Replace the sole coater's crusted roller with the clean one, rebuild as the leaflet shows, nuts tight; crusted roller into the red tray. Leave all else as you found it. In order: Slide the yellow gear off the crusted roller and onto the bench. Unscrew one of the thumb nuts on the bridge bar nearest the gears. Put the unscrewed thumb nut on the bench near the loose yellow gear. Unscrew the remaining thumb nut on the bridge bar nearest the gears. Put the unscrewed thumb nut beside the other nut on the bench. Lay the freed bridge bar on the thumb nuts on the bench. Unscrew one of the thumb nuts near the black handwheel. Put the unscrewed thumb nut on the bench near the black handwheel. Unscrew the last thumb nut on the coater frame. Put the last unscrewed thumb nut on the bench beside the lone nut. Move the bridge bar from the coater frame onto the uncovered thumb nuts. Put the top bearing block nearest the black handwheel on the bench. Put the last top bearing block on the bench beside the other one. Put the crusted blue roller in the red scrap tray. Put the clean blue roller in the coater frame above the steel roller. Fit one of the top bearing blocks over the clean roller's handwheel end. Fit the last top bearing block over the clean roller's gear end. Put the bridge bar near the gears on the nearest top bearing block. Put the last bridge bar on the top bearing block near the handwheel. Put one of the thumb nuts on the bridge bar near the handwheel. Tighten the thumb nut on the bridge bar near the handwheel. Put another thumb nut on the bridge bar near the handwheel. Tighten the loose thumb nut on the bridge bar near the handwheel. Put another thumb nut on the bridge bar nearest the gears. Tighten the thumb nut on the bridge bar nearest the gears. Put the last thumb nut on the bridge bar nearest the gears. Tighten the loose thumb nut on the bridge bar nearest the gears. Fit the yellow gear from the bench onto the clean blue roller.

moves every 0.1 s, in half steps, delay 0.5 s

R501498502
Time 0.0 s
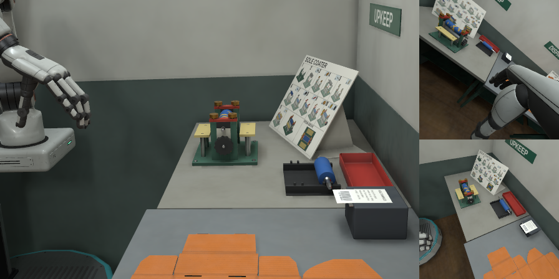C517 R395577567500600499600500492136t521485675i530648677m506649678r482650673l460647646e335501664

hold
Ri501500500m501500500r500485502l500497502
Ri503500500m502500500r501441491l502469509
Ri503500500m503500500r502416458l509424494
Rr503430425l510414454
R499498502r502470440l506446436
Rr501494471l501487452
Ri501500500r501499495l500502479
Rr501500497l501500495
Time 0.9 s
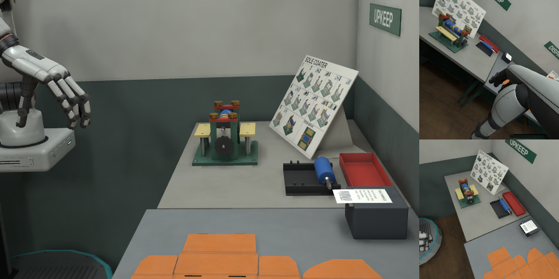C517 R395577567500600499600500492136t521485675i532648677m507649678r483607670l462626654e336501663

Rr500501493l501500495 B503498500
Rr500500497l501500497 B510492500
Rr500500497 B520484500
B530476500
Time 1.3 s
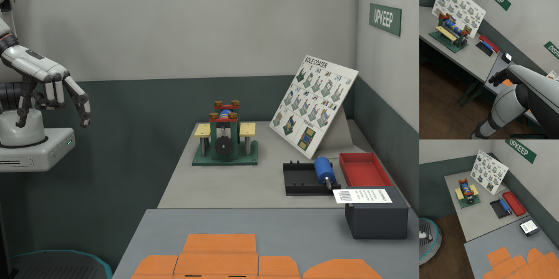C517 R395577567500600499600500492136t521484675i533648677m509649678r485557601l469555591e335501664

B538471500
Rr500500499 B544466500
B548463500
B550461500
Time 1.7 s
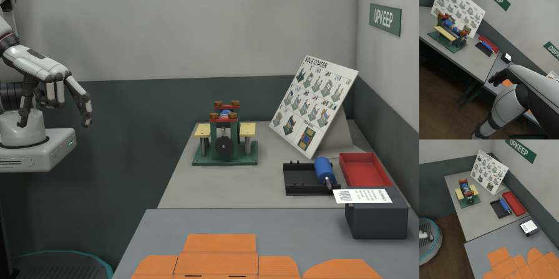C517 R397577565500600499600499492136t521484675i534648677m509649678r486557596l470555585e337501662

B550461500
B546464500
B541468500
B535473500
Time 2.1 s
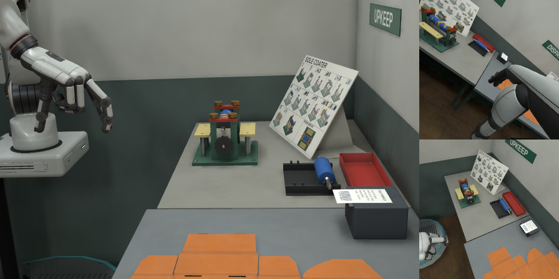C517 R414577549500600499600500492136t521484675i534648677m509649678r486557595l470555585e352501649

B528479500
B518486500
hold
hold
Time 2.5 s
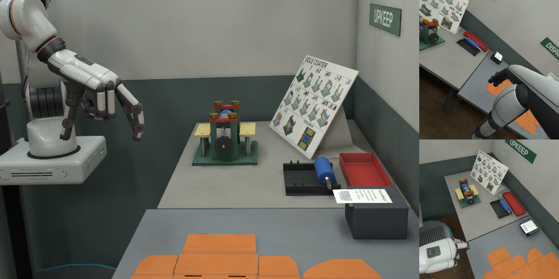C517 R434577531500600500600500492136t521484675i534648677m509649678r486557594l470555585e372501630

hold
hold
hold
R506496515t500505501i500492501m500495500
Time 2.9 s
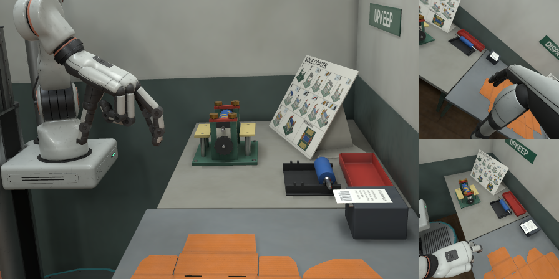C517 R444577522500600500600500492136t521484675i534648677m509649678r486557594l470555585e383501619

R514492536498498501500t500510501i500486501m500489500
R526488565497498503500t500511501i500486500m500488500
R537488591495498505500t500513500i500489500m500488500
R544488610493496506500t500512500i500488500m500488500
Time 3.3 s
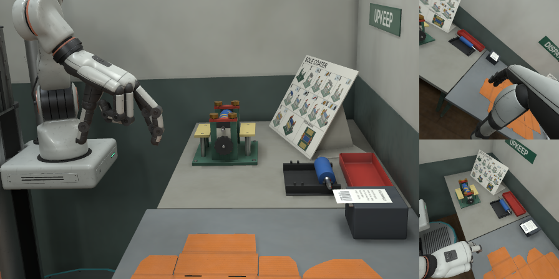C517 R443577522500600499600500492136t521484675i534648677m509649678r486557594l470555585e383501619

R549488619493494506500t500512500i500487500m500488500
R549490619495496505500t500513500i500488500m500488500
R551492621495496505500t500512500i500488500m500488500
R551494619495494505500t500511500i500489500m500488500
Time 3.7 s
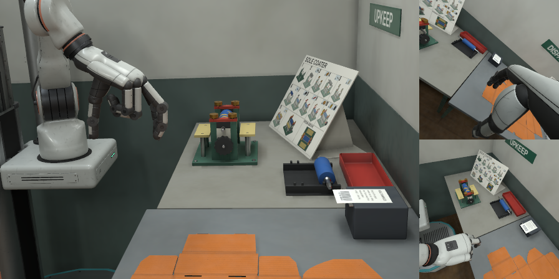C517 R447576532499600498600501493118t522495677i534633678m509637678r486557594l470555585e383499626

R549494619497494505500t500510500i500495500m500488500
R549496619497496503500t500508500i500497500m500495500
R549498619497496503500t500503500m500496500
R551500619497496505500t500498500m500499500
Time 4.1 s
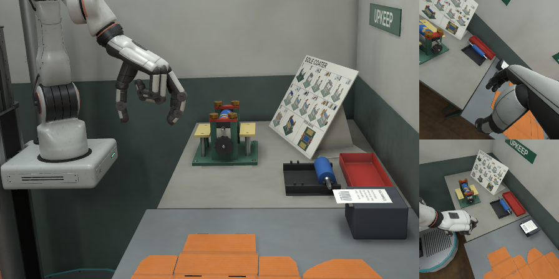C517 R458574557494600493600506495087t522512677i534617678m509622678r486557594l470555585e379494645

R550502617497494505500t500505499i500496499m500495499r500501498l500501499
R550504617497494505500t500502500i500499500m500499500r500500499l500501500
R549506619497496505500t500506500i500497500m500497500r500500499l500500499
R551504619497496503500t500499500i500502500m500502500r500500501l500500501
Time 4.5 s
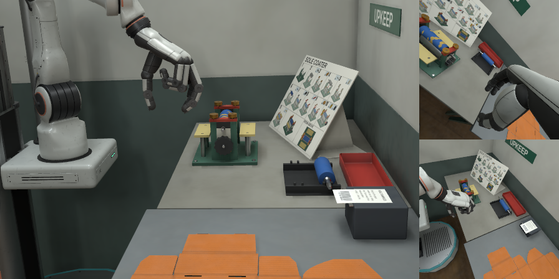C517 R468573583490599488599510498065t521523677i534609678m509610678r486557594l470555585e370494657

R550506617497494503500t500499500i500501500
R551508619497494505500
R550512615497496505500
R550514617497496505500
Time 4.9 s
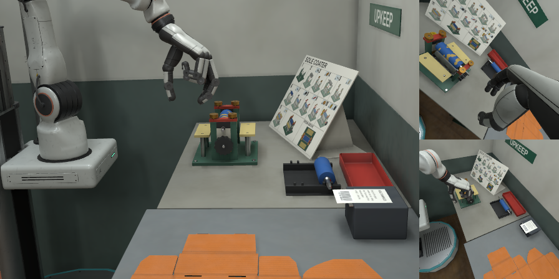C517 R479574609485598484599515501060t522526676i534607678m509607678r486557593l470556584e364495658

R548516616499496504500
R548518617499496504500
R550520615497496505500
R547526612497496505500
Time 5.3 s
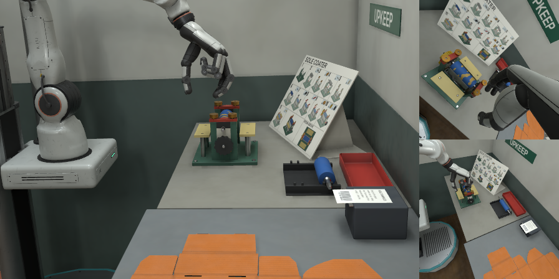C517 R490576635482596479598519503061t521525676i534608678m509608677r486557594l470556585e366494654

R546534610497496505500
R539544599499496504500
R532552578499496504500
R516548543
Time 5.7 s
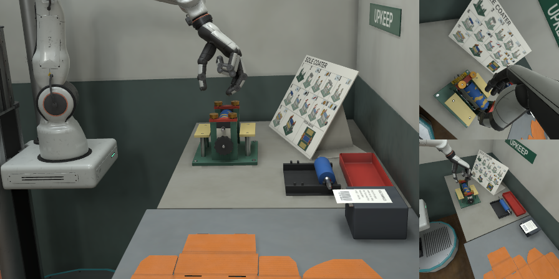C517 R501579660478594475597524505061t521525676i534608678m509608677r486557594l470556585e380494653

R500536508502498499500
R494518493
R496504493502500499500
hold
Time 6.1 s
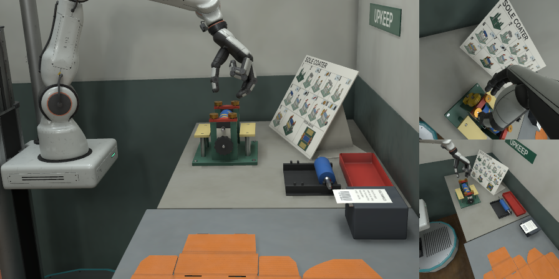C517 R510587683475592471596528507062t521525676i534608678m509609677r486557594l470556585e398497660

hold
hold
hold
hold
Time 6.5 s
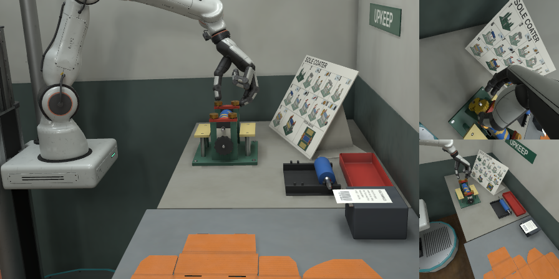C517 R511594687474592470595529508062t522525676i534608678m509609677r486557594l470556585e403499663

R497496497
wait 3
R495508497501500498500
R490518494
R488522493
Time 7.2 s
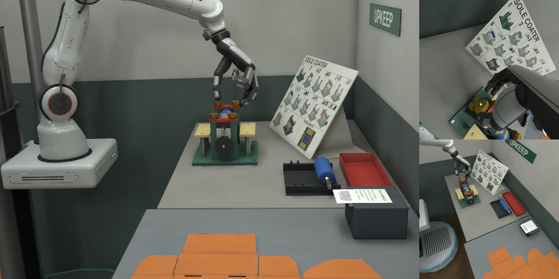C517 R511594687474592470595530508062t522525676i534608678m509609677r486557594l470556585e403499663

R490522492
R491522490
R491522490
R492520492
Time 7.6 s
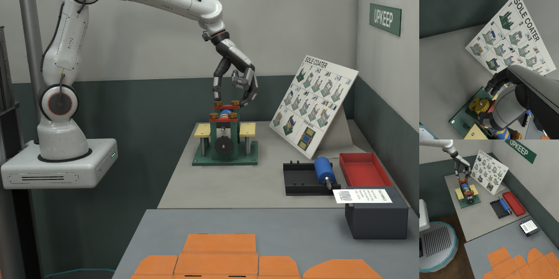C517 R511595686475592471595529508062t522525676i534608678m509609677r486557594l470556585e402499663

R494516493
R497508495
hold
hold
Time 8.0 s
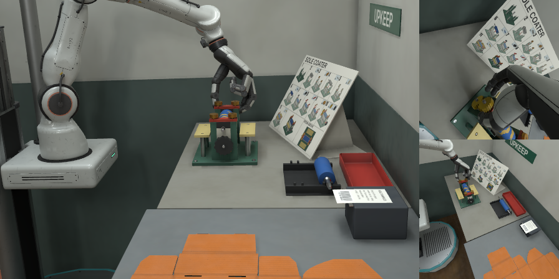C517 R509601685475592471595529508062t522525676i534608678m509609677r486557594l470556585e402499662

Rt500502500i500498500m500498500
Rt500508500i500492500m500492500
Rt500512500i500488500m500489500
Rt500511500i500488500m500489500
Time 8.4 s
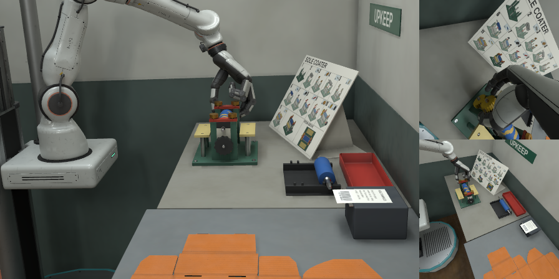C517 R508604684475592471595529508062t522525676i534608678m509609677r486557594l470556585e402499662

Rt500509500i500489500m500489500
Rt500497500i500495500m500501500
Rt500500499i500501500m500499500
Rt500507498i499500499m500496498r500500498l501500498
Rt501515497i499496498m500492497r500500496l501500496
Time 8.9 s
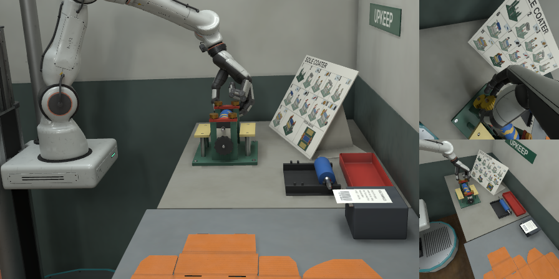C517 R508604684475592471596529508043t522534676i534598678m509599678r486557594l470556585e402499662

Rt501518496i499493498m500491497r500500496
Rt500516497m500490497r500500496l501501496
Rr500500496l501501496
Rt500514497i500499500r500500496
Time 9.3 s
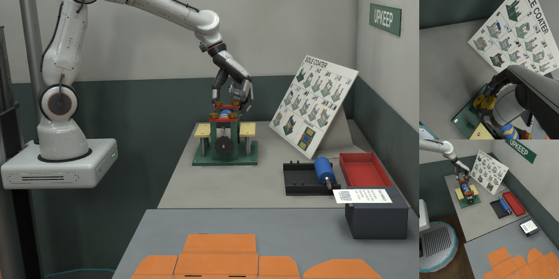C517 R508604684475592471596529508040t522534676i534592678m509598678r486557594l470556585e402499662

Rr500501496l500501497
Rr499501496l500501497
R498498501
R501498510r499501496l500501497
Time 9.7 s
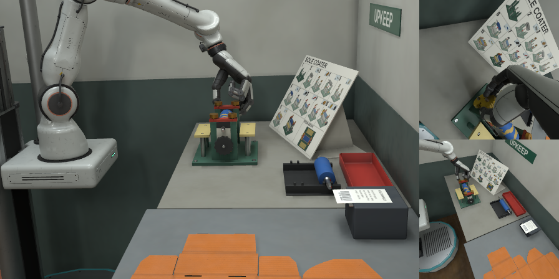C517 R508604684475592471596529508033t522538676i533586676m509598678r486557589l470556580e402499662

R502498522
R502500531
R506502536501498496500m500489496r500502498l500501498
R518516543499500490500
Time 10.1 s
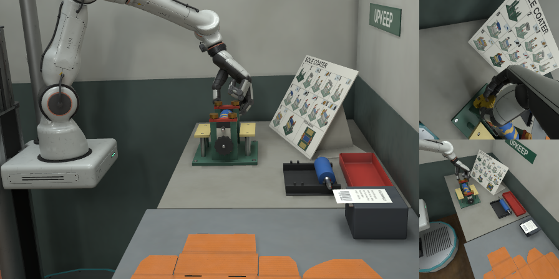C517 R508604684475592471596529508032t523538676i533585676m509598678r486558584l470558576e402499662

R534534549500500484500t499515497i500498500m500487496r500502499
R551558544498500478500
R561574535497500474500
R552574523499500473500
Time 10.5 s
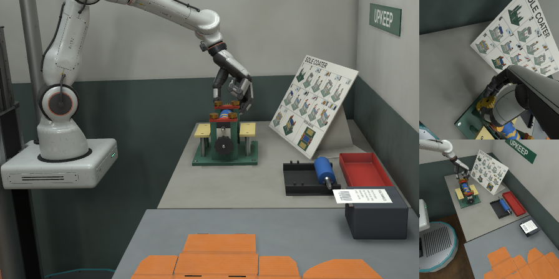C517 R509604689475592471596528508032t523538676i533585676m509598678r486558581l469559573e403499664

R537562515500498477500t499510497m500489497
R516540506500498485500t500503499m500496499
R504524501t500499500i500501500m500501500
R499510498t500499500i500502500
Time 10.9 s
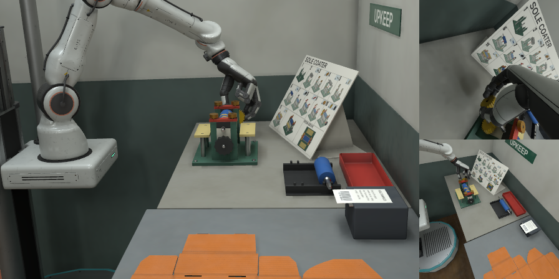C517 R518614699487594469598516507031t523539676i533584676m509599678r486560579l469560572e409502669

R499502496501500498500t500499500i500503500m500502500
Rt500498500i500503500m500502500
Rt500495500i500508501m500505500r500499502l500499502
R498498499t499490500i501517502m500509499r500496504
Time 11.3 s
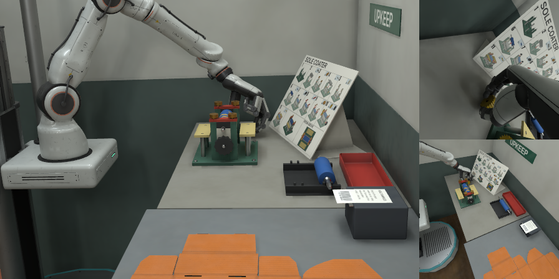C517 R526626702498595468600504508032t523538676i533583676m509599679r486560580l469560572e416507674

R498494499i501516502m500505499r500498508l501497507
R497482503t499495500i501511501m500501499r500499506l502496506
R498468509500502500500t499507500i500496500m500495500r500500510l501498510
R499454511501508498500t500511500i500491500m500490500
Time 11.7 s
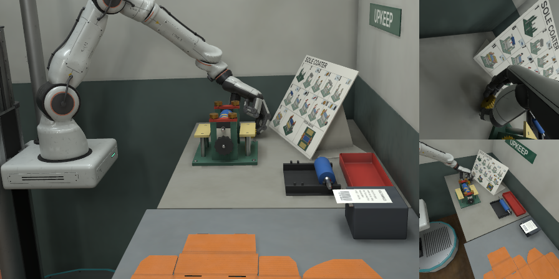C517 R526627702499595469600503508037t523536676i533587676m509602679r486560580l469560572e417507674

R498444507504518493500t500511500i500490500m500488500
R495430495507542488500t500504500i500495500m500494500
R489416482512564482500t500503500m500495500
R485410467514574482500t500501500i500499500m500499500l501500499
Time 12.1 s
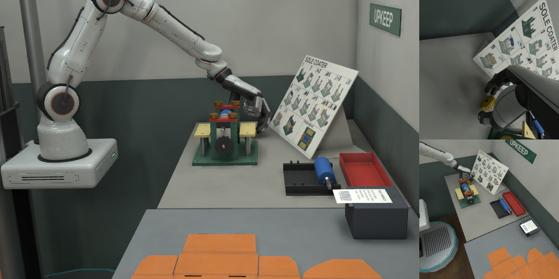C517 R526625703499595469600503508057t522527676i534604678m509608678r486558588l470555579e416507674

R479412454514578484500t500507498i499496499m499496498r500500497l501500497
R477418444513582486500t500501500i500499500m500499500r499500500l501500500
R473424437513582488500t500506499i500497499m500496499r500500498l500500499
R471432429512584491500t500497501i501502501m500500501r500500502l500500502
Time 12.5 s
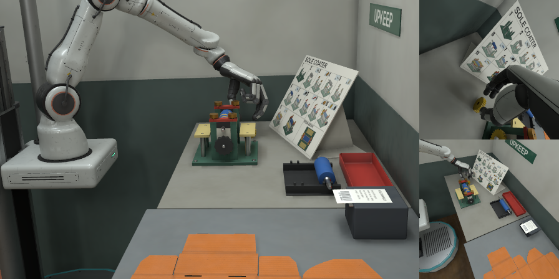C517 R525611704500597474599496484035t522538677i534593678m509596678r486557594l469556585e412505674

R469444423513582494500
R472472427512574499500
R476496434511564501500i500501500
R485516459507544502500
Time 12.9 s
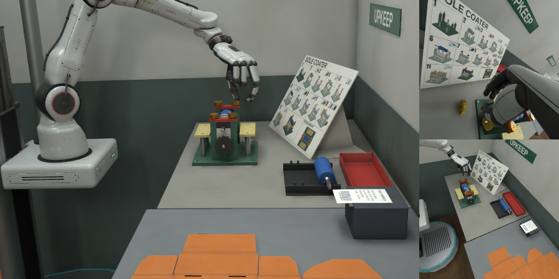C517 R521593694501599487572490431029t522542676i533591678m509594677r486557593l470556584e408503672

R493524483501520502500
R497516497499506502500
hold
hold
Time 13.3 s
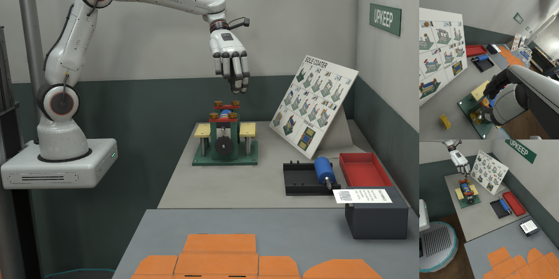C517 R515584680502600498522498402032t522540676i534593678m509593678r486557594l470556585e409502669

R497510497501500502500
R499520496
R499524496
R498518499t500503500i500497500m500498500
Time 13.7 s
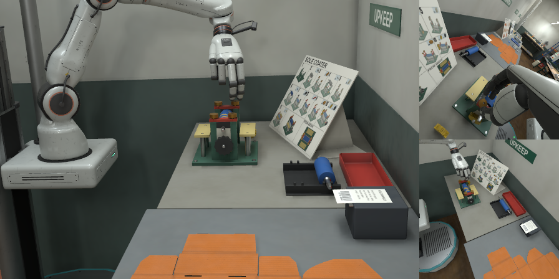C517 R514588676501600500507500400032t522540676i534593678m509593678r486557594l470556585e412504669

R498510499t500508500i500491500m500492500
Rt500512500i500487500m500488500
Rt500501500i500499500m500499500
Rt501509497i499497498m500498498r500500498l500500498
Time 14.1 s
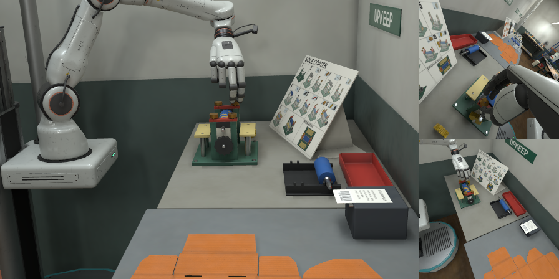C517 R514591676500600500507500400032t522540676i534593678m509593678r486557594l470556585e414505669

Rt502523491i497490495m499493495r500500496l501500496
Rt504535486i497483493m499485493r500500496
Rr500500496l501501496
R497496495500496500500t504533487i497483494m500486494r500500496l501501496
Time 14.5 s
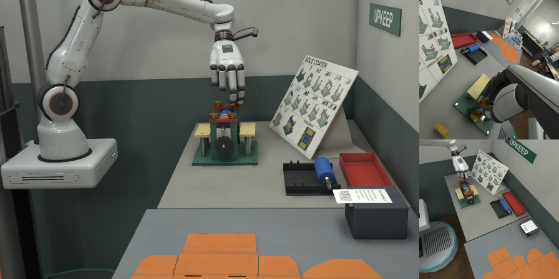C517 R514593676500600500507500400018t521546677i535585679m509585678r486557594l470556585e414505669

R497496495500468500500r500500496
R497496497502436499500r500501496l500501497
R497496497502422499500r500501496l500501497
R497496497501420498500
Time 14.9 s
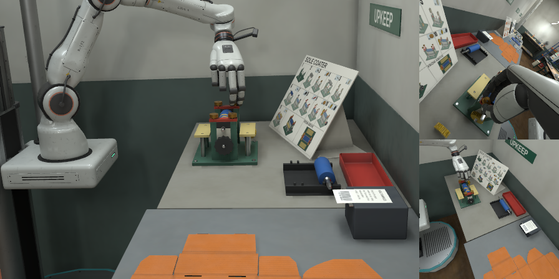C517 R514593677500600500508500400015t521548675i534585677m508585676r486557590l470556581e414505669

R499496496501418498500t499532487i497483494m499489495r499501496l500501497
R499496496501418498500
R501496496501424498500
R501494496503428497500r500502498l500501498
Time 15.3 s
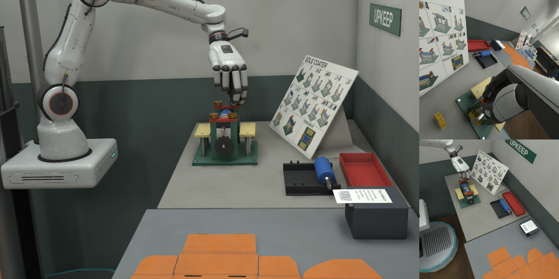C517 R514593676499600500538501408014t525549676i534585677m509583676r486557585l470557577e407501667

R501494496503438497500
R501496498501450498500
R501494498501454498500t498532487r499502499
R501494498503456497500
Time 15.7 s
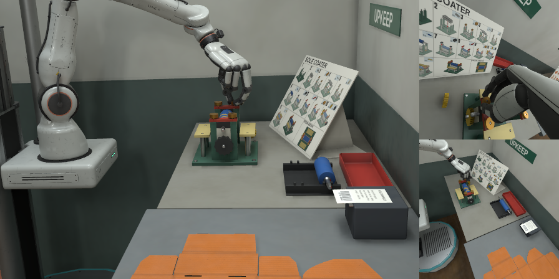C517 R514593676498600500584501445013t525549675i534585677m508583676r486558581l469559574e393496659

R501496498503458497500
R502496499501460498500
R502494499502460499500
R502496499502460499500
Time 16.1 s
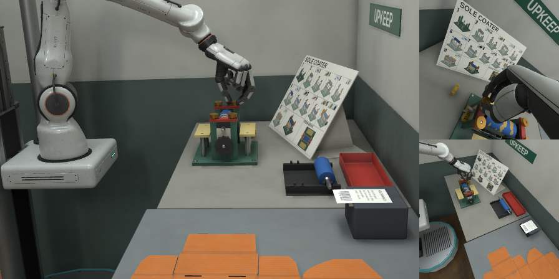C517 R514593676498600499599502486013t525549675i534584677m507583676r486560579l469560572e386495655

R500496500504458499500t498532487m501489495
R500496500504456499500
R500496500502456499500
R500496500502452499500t499520493i498491497m500492497
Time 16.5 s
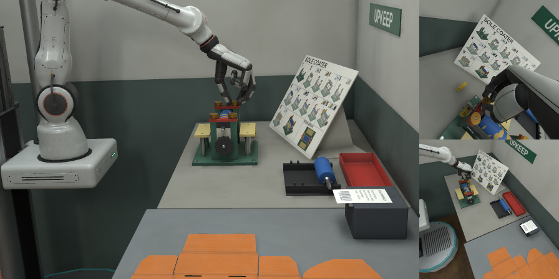C517 R514593676499600499598501518013t524549675i534584677m507583676r485561579l469560572e385495654

R500496500504444499500t500503499i499498499m499498499
R500498500504440501500t501499500i500501500m499500500
R500498500502458501500t501499500i500502500m500501500
Rt500499500i500502500m500502500
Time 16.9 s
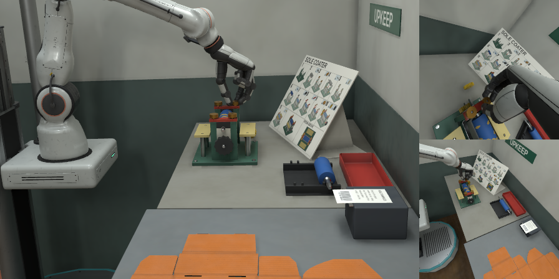C517 R514593676500600499588501548014t522549675i535584677m509584676r485561579l469560572e389495653

Rt499499500i500502500m500503500
Rt499494500i500506500m500508500r500498503l501498503
R498498499t498493500i499506500m501509501r500498505l500499505
Rm501505501r501495507l501497508
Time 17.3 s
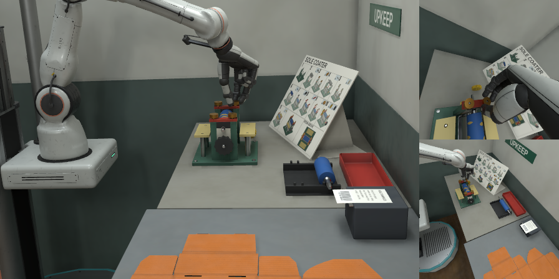C517 R514593675500600500562500579017t523546676i535585677m508584676r485561579l469560572e398497651

R506496500i499503500r500498508l500499505
R528494505499498498500t500500501i500501501r500500506
R542496511498498499500i500501501m500500501r500501505l501500502
R539498523r500500503l501500502
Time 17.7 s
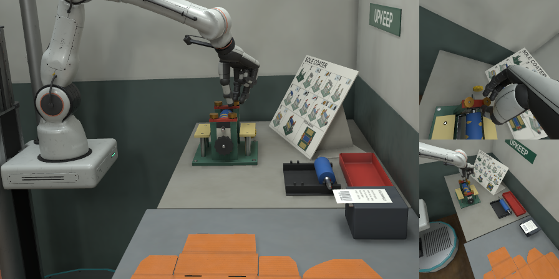C517 R514593676500600500559500581027t522542676i535590677m508591676r485560581l469559573e400498651

R524498535r500500503l501500502
R501498543t501507499r500500502l500500502
R478498541t504508499
R458498528t508507499l500499502
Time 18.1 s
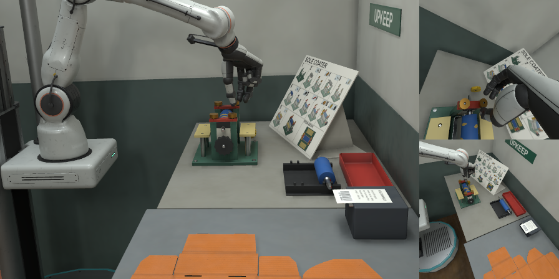C517 R518592676500600500558500581036t521536677i534594678m509594677r486557590l469557580e403499651

R448498508t513502500l501499501
R452498482t513494502l501499501
R471500462t506492502
R498500455t499495501
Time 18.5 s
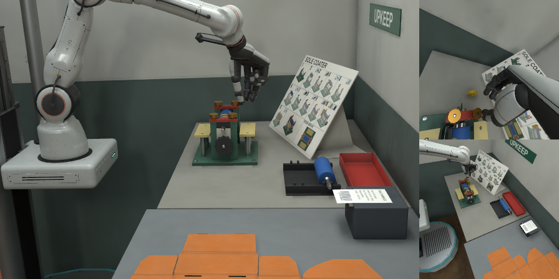C517 R523592683500600499558501581035t514538677i534594678m509594678r486557593l469557582e408500653

R517498462t495496501
R533498475t493497500
R541500491t492500500
R537500515t493504499
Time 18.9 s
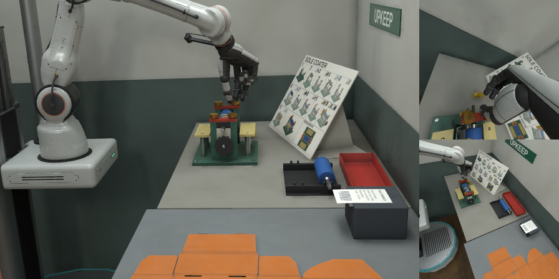C517 R514592683501600499558500581029t526543676i534594678m509594678r486557594l470556584e400498653

R523498533t496506499
R501498543t500507499
R477500539t503506499
R457498526t506505499
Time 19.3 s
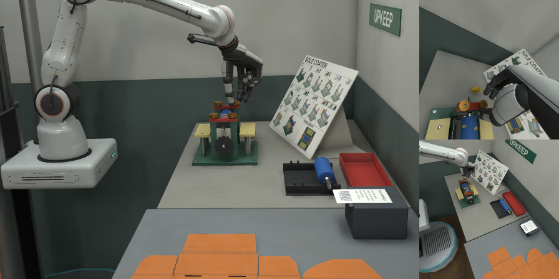C517 R518592677500600499559500581039t524533678i534594678m509594678r486557594l470556584e403499651

R450498507t511502500
R454496481t513493502
R471498462t508490503
R496502454t504487503
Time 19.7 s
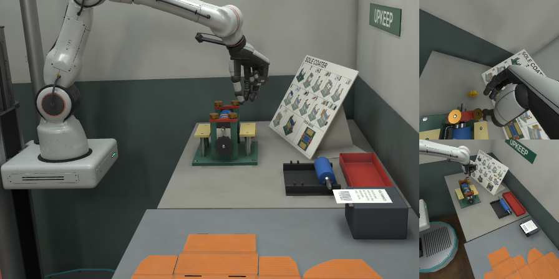C517 R522592683500600499558501581034t513538676i534594678m509594678r486557594l470556584e408500653

R518502460t499489503
R534500472t496493501
R539498492t494497501
R535500513t493502500
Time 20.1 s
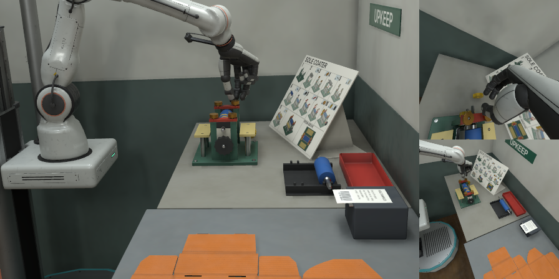C517 R514592684501600499558500581025t524547674i534594678m509594678r486557594l470556584e401498653

R523498531t494506499
R501498543t497509498
R478498541t502511498
R460498527t506509499
